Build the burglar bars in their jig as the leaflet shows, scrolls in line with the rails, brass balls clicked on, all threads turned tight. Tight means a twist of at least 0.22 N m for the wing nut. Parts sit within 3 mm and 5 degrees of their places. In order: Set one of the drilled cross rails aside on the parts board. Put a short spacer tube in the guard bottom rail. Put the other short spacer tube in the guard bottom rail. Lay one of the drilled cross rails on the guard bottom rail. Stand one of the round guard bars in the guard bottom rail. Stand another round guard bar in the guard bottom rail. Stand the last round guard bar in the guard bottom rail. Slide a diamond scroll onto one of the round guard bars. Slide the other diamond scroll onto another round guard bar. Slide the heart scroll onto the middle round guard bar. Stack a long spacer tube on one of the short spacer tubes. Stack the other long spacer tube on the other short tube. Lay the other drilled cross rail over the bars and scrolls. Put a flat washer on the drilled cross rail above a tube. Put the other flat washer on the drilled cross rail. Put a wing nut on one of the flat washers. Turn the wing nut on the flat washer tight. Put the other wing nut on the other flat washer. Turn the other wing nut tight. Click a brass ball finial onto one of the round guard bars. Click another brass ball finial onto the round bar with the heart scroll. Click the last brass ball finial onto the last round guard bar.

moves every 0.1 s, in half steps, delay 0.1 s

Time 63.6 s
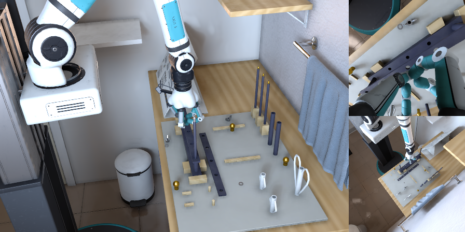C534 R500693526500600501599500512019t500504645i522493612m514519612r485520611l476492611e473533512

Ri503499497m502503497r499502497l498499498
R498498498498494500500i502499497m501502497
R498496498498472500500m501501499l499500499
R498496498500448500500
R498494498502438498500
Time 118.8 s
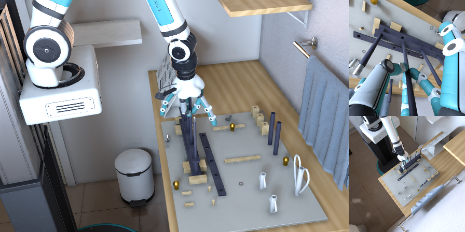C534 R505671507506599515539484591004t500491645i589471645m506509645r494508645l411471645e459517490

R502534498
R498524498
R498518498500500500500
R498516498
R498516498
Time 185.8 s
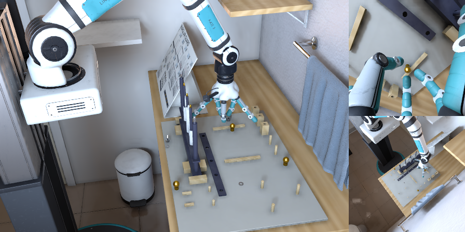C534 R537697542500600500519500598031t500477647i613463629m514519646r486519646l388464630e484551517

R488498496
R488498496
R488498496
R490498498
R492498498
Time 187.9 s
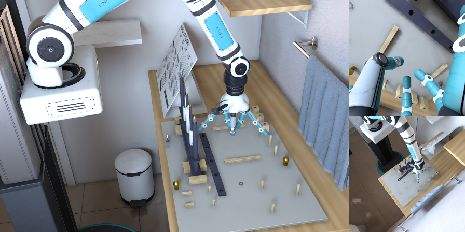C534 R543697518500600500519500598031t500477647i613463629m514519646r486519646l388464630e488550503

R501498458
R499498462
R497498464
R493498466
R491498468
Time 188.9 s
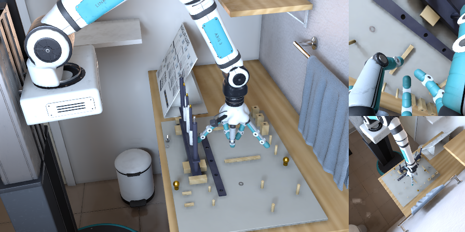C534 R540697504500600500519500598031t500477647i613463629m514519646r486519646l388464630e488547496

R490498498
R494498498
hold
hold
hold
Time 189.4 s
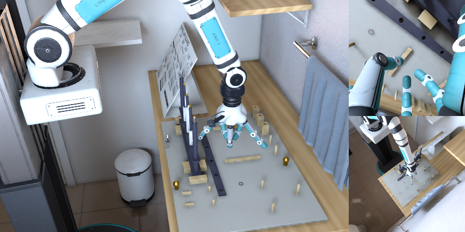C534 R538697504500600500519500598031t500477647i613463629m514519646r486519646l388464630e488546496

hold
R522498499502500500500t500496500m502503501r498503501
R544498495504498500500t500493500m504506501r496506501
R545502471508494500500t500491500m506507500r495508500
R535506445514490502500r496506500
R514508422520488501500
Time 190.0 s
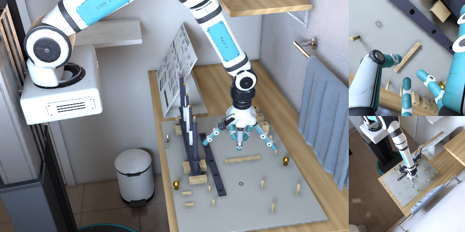C534 R547698498499600506515494599046t500468647i613463629m518525647r482525646l388464630e491551490

R492510408522486499500m501502500
R468514411526482499500
R448520425528480499500
R435524462528480497500
R428524500528482497500
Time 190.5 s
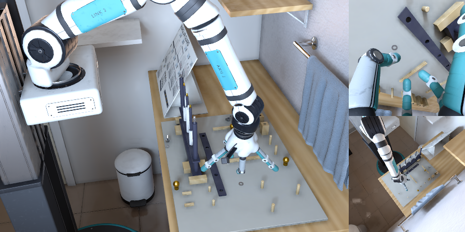C534 R538703479496595530499470595050t500467647i613463629m519527647r481527647l388464630e492554469

R433522536522486497500
R441520558516488496500
R456516559512492498500
R471510547508496500500
R487504524
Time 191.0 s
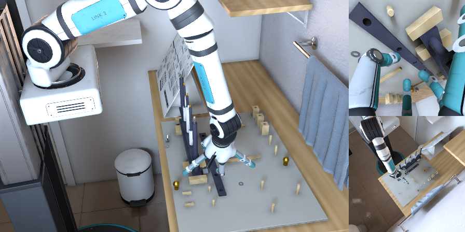C534 R524708492495590544490456589050t500467647i613463629m519527647r481527647l388464630e493556470

hold
R498498500
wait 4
R500500500
hold
hold
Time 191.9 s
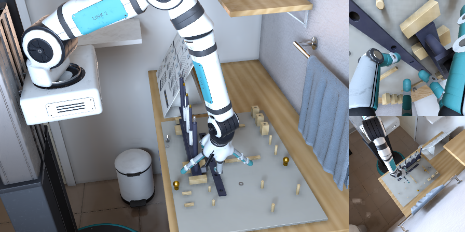C534 R524709493495590544490456589050t500467647i613463629m519527647r481527647l388464630e493556471

hold
R498514500
R498528502
R498530502
R500522500
R498512498
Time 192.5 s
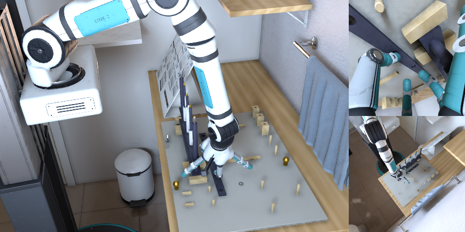C534 R524714494495590544490456589050t500467647i613463629m519527647r481527647l388464630e495562471

R498502496
R500500488
R501500474t500497501
R503500464t500496501
R503500460t500495501
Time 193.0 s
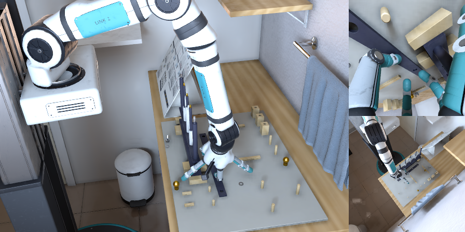C534 R524715490495590544490456589047t500471646i613463629m519527647r481527647l388464630e495562467

R503500460t500494502
R505500458t500493502
R505500460t500492502
R503500460
R503500460t500491503
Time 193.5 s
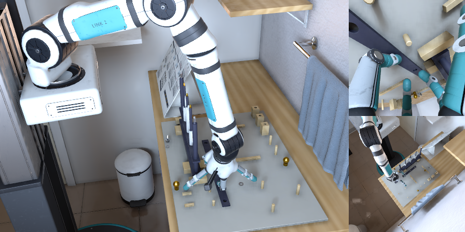C534 R526715479495590544490456589048t500470645i613463629m519527647r481527647l388464630e494564460

R505500458
R505500460t500490503
R505500460t500490503
R505500460t500490503
R503502458t500490503
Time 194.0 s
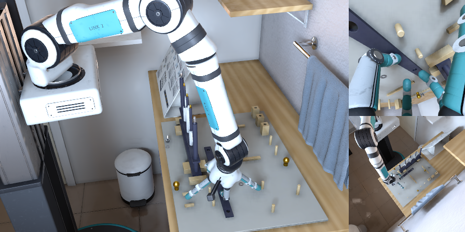C534 R527715469495590544490456589049t500469646i613463629m519527647r481527647l388464630e492565454

R503502458t500490503
R503502460t500489503
R505502460
R505502460t500488503
R505502460
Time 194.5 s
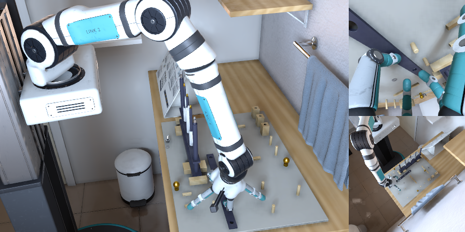C534 R528715458495590544490456589049t500469646i613463629m519527647r481527647l388464630e491567448

R503502460t500488503
R503502458
R503502458t500488503
R505502462
R503504466
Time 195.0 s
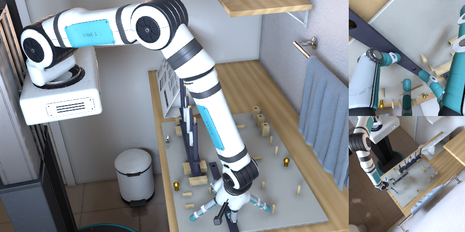C534 R530715447495590544490456589050t500467646i613463629m519527647r481527647l388464630e489570443

R499504478
R498504494
hold
hold
R498488502t500490503
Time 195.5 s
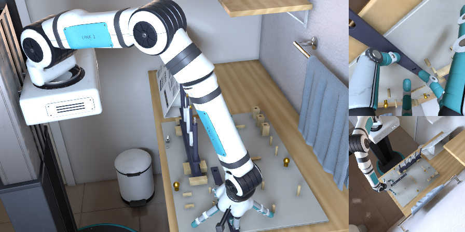C534 R531715443495590543490456589050t500466646i613463629m519527647r481527647l388464630e488571441

R496470504
R496454512t500495502
R495446520t500505499
R497456522t500509498
R497470520t500509497
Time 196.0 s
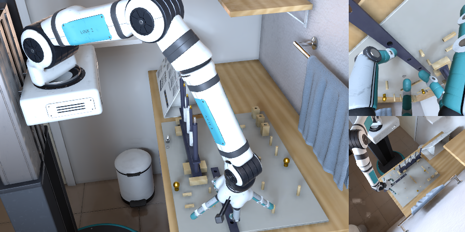C534 R530705446495590544490456589055t500459649i613463629m519527647r481527647l388464630e486561444

R498484512
hold
Rt500501500
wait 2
Rt500492503m505507503r495507503
Rt500474505m516522505r484521505
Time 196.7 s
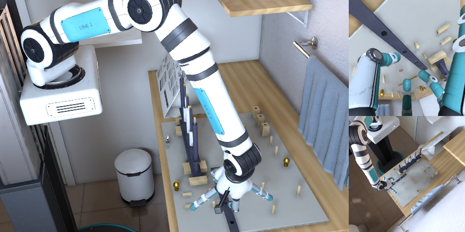C534 R530702448495590544490456589050t500467647i613463629m519527647r481527647l388464630e486559445

Rt500457503m525534503r473536503
Rt500456498m527536498r471539497
Rt500465495m521529495r479529495
Rt500481495
hold
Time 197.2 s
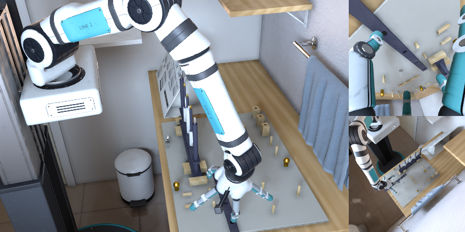C534 R530702448495590544490456589155t500414648i613463629m550568648r449569648l388464630e486559445

hold
R498498502496524510500t500506500m499499500r501499500l499500499
R498496502493548522500t500511500m497496500r503496500
R498496502491556524500t500513500m495493500r505493500
R498496502491556524500t500510499m494492499r506492499
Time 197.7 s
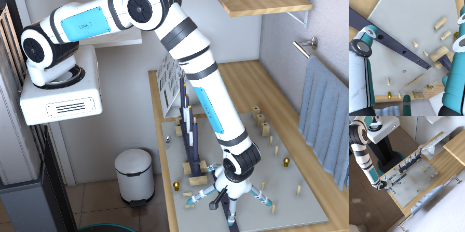C534 R530702448495591542516459590154t500417647i613463629m551570647r449570647l389464631e486558446

R496494502491556524500t500507500m494492499r506492499
R496494502491556524500t500505500m494491499r506492499
R498492504491558522500t500504500m494491500r506492500
R498488504491558522500t500505500m494491500r506491500
R496486504493558522500t500506500m493491500r507491500
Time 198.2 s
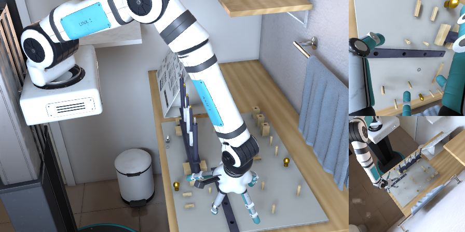C534 R530701448496593536568476569126t500428647i613463629m541557646r458557647l389464631e485554449

R498484506493558520500t500507500m493490500r507490500
R498484508492558518500t500507500m493490500r507490500
R496484508492558518500t500508500m493490500r507490500
R496484506491560520500t500508500m493490500r507490500
R496484506492560518500t500508500m493490499r507490499
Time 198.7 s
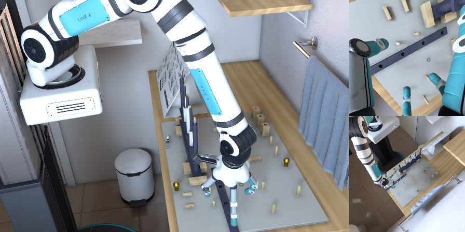C534 R529697450497595531598496522096t500438647i613463629m531543646r468543647l389464631e484549452

R498486506492560516500t500508500m493491495r507490495
R498488506492560516500t500509500m493491491r507490491
R496490506492560516500t500510500m493491489r507491489
R496490504492560516500t500511497m494492490r506492490
R498492504492560514500t500511493m497496494r503497494
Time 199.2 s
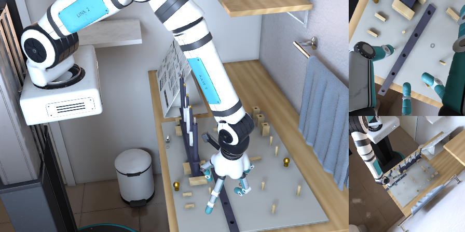C534 R529694451497597525593512464063t500452647i613463629m521528637r479528637l389464631e483545455

R498494506492560514500t500511490m498497497r503497497
R496496506492560514500t500510489
R496496506492560512500t500505494r501498500
R496498504492562510500t500503496m499499500
R498498504494562510500t500503498
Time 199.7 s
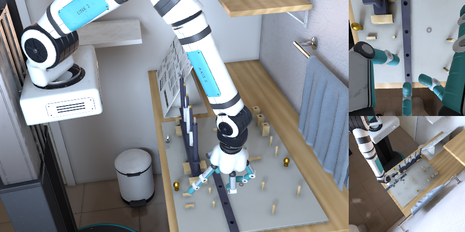C534 R529693452498598519556517419047t500466634i613463629m518525632r483524633l389464631e482543458

R498500504494562510500t500504498
R498504504492560510500t500503500i499500501m498497499r502497498l499499499
R498506504492560510500t500499500i501500500m500499500r500500499l498499498
R496506504494562508500t500499500r501499499
R496508504494562506500t500504497i497501503m498497498r502497498l500501500
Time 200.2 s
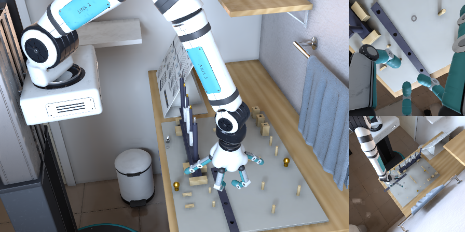C534 R529694453498599514499514401042t500469633i613463629m517523632r483523632l389464630e483543460

R498510504492562506500t500508495i494502505m495494496r504494496l504502504
R498512504492562506500t500500501i499500500m501501500r499501501l499500499
R498516504494562504500t500498502i502499498m502503502l496498496
R498520502494562504500l496498496
R498524502494562504500
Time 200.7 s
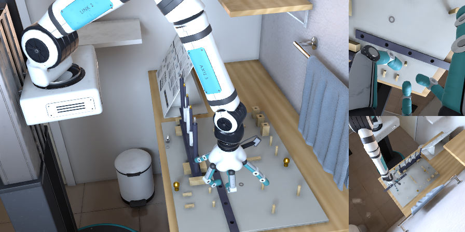C534 R529699454499600509443507418040t500471632i611464630m516522632r484522632l389464631e485545462

R498528504494564504500
R498534504492564502500
R496544504492562502500
R498552502494560500500
R498556500496550500500
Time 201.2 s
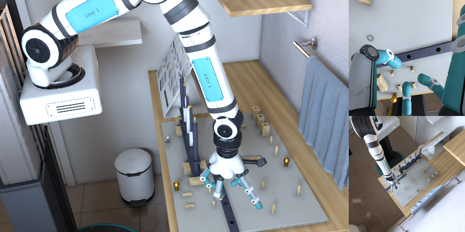C534 R528709455499600503406500465042t500471632i613463629m517523633r483523632l387463629e490554463

R498552500496538500500
R498530502498520498500
R498508502
hold
hold
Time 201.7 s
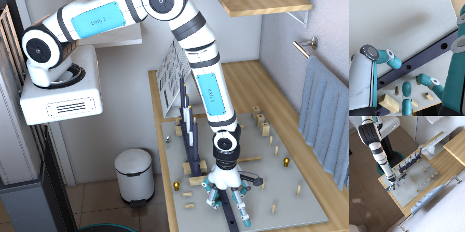C534 R528718455500600501401500487042t500471632i613463629m517523633r483523632l387463629e493560463

hold
R500518496t500502500m499499500r501499500
R498534492t500506500m497496500r503496500
R498524494
Rt500505500m497496500r503496500
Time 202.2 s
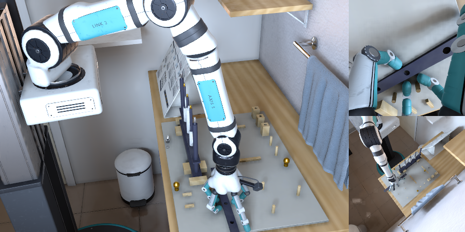C534 R528723454500600501401500487035t500475632i613463629m515521632r485521632l387463629e494564462

Rt500504501m498497501r503497501
Rm498497501r503497501
Rt500503501m497497501r503497501
Rt500498500m497496500r503496500
Rt500500499m500499500r500499500
Rt500504498i498501502m498498498r502497498l502501502
